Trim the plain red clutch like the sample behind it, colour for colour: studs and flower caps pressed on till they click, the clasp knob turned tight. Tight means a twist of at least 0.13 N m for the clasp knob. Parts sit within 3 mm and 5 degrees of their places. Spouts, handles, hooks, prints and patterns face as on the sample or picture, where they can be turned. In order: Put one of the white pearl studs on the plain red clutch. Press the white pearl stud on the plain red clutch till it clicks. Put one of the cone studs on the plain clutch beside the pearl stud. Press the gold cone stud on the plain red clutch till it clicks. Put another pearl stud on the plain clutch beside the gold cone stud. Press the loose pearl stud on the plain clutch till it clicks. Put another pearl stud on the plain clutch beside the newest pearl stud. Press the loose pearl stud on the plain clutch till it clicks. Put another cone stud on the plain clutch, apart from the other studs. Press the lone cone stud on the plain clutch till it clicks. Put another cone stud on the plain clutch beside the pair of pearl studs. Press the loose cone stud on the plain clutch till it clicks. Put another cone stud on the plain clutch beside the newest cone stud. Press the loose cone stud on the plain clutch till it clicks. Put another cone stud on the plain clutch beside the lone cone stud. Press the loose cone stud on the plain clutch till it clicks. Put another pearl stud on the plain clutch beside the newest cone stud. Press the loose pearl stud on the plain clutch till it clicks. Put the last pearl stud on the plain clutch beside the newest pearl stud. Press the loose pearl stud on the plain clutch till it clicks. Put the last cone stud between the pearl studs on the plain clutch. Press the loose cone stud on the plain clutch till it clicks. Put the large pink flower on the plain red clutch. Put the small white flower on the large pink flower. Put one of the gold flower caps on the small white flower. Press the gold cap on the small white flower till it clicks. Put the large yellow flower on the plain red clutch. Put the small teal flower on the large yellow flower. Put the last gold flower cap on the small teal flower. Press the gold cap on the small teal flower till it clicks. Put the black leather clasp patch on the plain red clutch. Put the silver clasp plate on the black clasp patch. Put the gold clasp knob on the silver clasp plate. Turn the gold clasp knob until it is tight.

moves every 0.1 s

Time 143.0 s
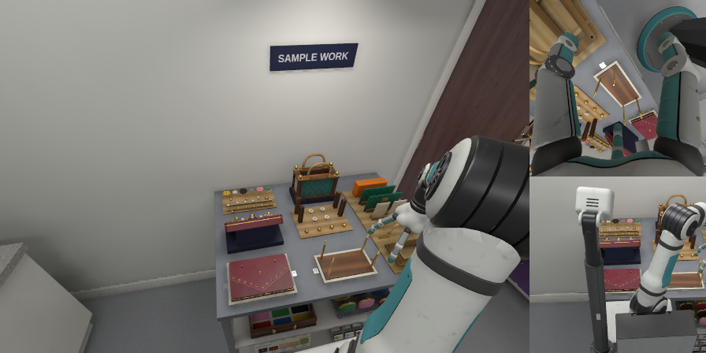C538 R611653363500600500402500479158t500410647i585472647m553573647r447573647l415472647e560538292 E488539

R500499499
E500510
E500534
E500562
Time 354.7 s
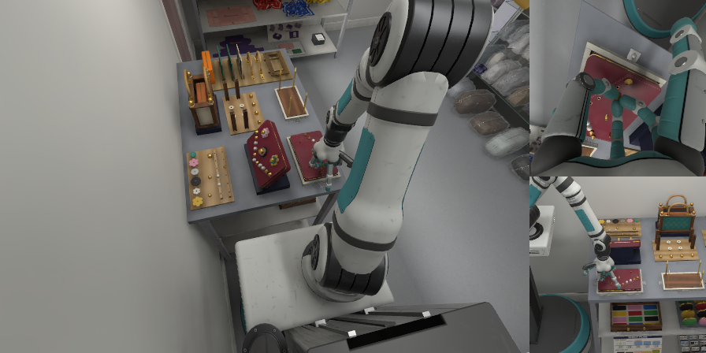C560 R558688372500600500403500526007t500488634i600468639m507508633r493509633l399467639e549538319 E488560

R500509498
R501506499
R501503499
R500501499
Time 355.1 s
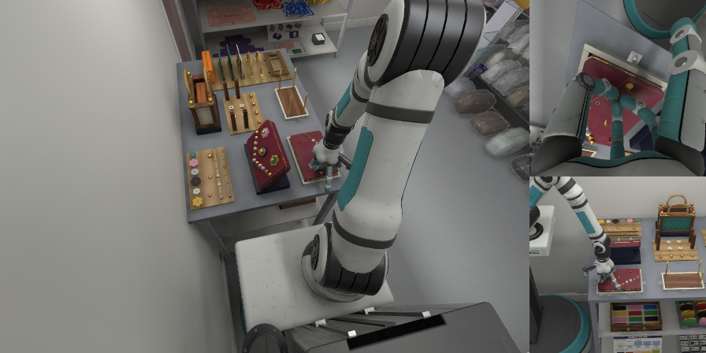C560 R558691372500600500403500526007t500488634i600468639m507508633r493509633l399467639e549540321 E488560

R500500499
hold
hold
R501501499
R501502499
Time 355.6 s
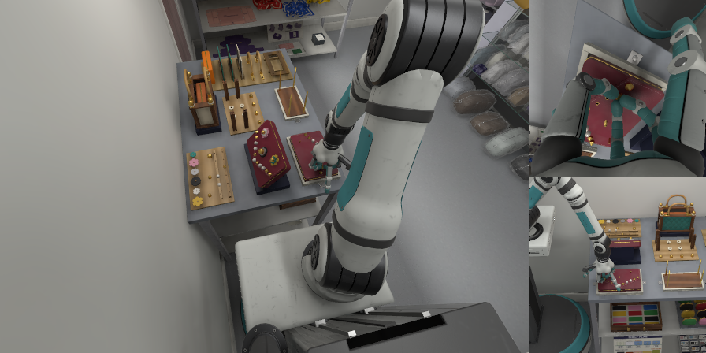C560 R558691372500600500403500526007t500488634i600468639m507508633r493509633l399467639e549540321 E488560

R501502499
R500501500
R500501499
hold
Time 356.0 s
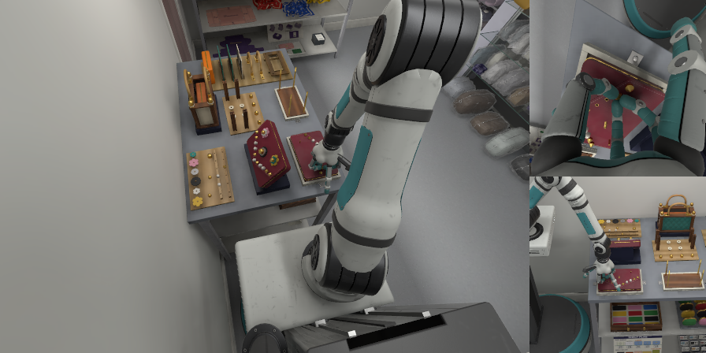C560 R558692372500600500403500526007t500488634i600468639m507508633r493509633l399467639e550541322 E488560

hold
hold
R500500499
R500501499m499499499r502498498l497499498
R500501499t500501499r501499499l499500499
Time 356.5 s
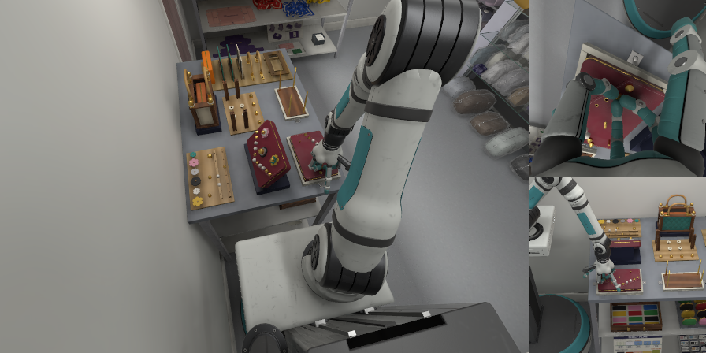C560 R557692372500600500403500526007t500488634i600468639m507508633r493509633l398467639e550541322 E488560

Rt500499500m500501500r500501500l501500500
Rl501500501
Rt500498500m501501500r499501500
Rt500498500m501501500r499501500
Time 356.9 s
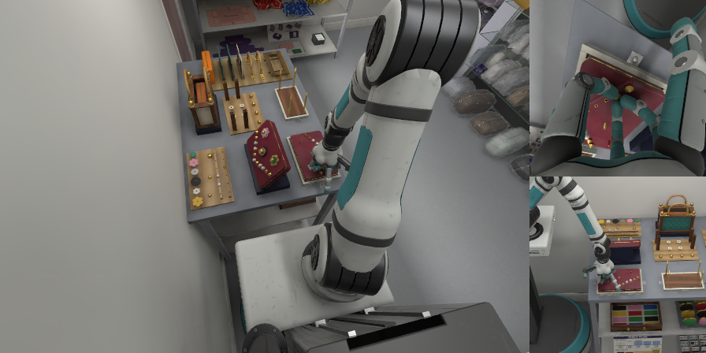C560 R557693372500600500403500526009t500487634i600468639m507509633r492510633l398467639e550541323 E488560

Rt500496500i505498496m502503500r498503500l496499497
Rt500495499i509497493m503505499r498505499l492497494
Rt500497499i509497493
Ri508497494l494498495
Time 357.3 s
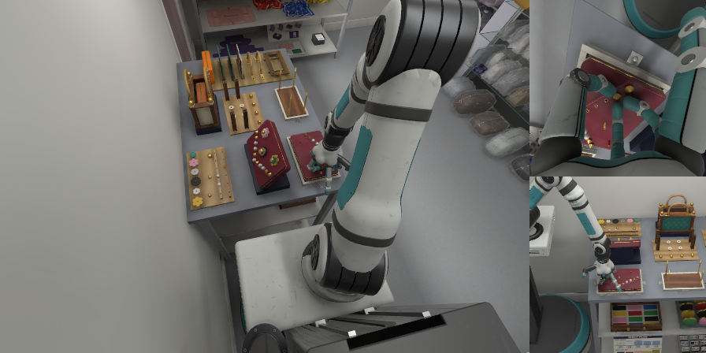C560 R557693372500600500403500526018t500482633i608465633m510514632r490514632l393465634e550541323 E488560

hold
Ri503499497l496499496
Rl497499497
Ri501500499l497499497
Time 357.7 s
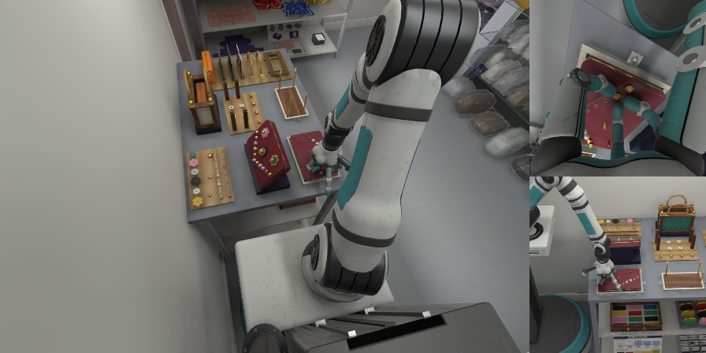C560 R557693372500600500403500526020t500482633i612464630m511514632r490515632l390464632e550541323 E488560

hold
hold
R501497499l497499497
R500495499l497499497
R500494499
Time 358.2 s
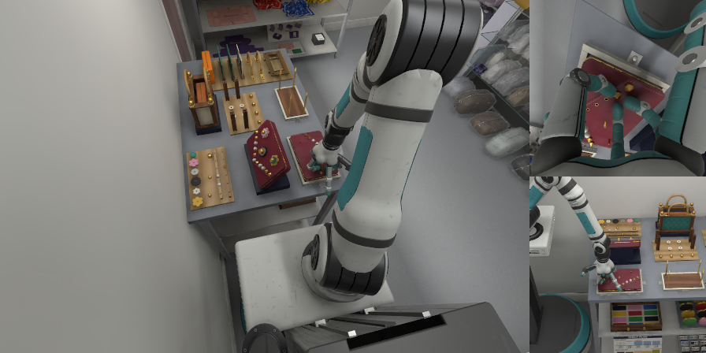C560 R557691372500600500403500526020t500483633i613463629m511514632r490515632l389464631e549541322 E488560

R500494499
R501496499
hold
hold
Rt500504499m498498500r502497500l499500498
